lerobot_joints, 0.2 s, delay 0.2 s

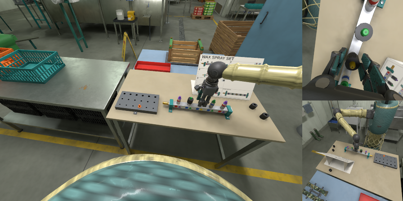R joints 112 53 60 115 97 74 147, 665 -241 66, -1 0 -100, 100 2 -1, 46. Torso joints 642. Base. Camera 128 11 619, 66 10 -74, 15 -99 0
{"j1.pos": 111.8, "j2.pos": 52.5, "j3.pos": 60.1, "j4.pos": 115.4, "j5.pos": 97.2, "j6.pos": 73.6, "j7.pos": 147.2, "grip.pos": 41, "t1.pos": 641.8, "forward.pos": 0.0, "left.pos": 0.0, "turn_left.pos": 0.0}

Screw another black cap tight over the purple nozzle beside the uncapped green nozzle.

{"j1.pos": 113.3, "j2.pos": 53.5, "j3.pos": 63.4, "j4.pos": 115.4, "j5.pos": 99.7, "j6.pos": 77.9, "j7.pos": 105.8, "grip.pos": 46, "t1.pos": 642.5, "forward.pos": 0.1, "left.pos": 0.0, "turn_left.pos": 0.0}
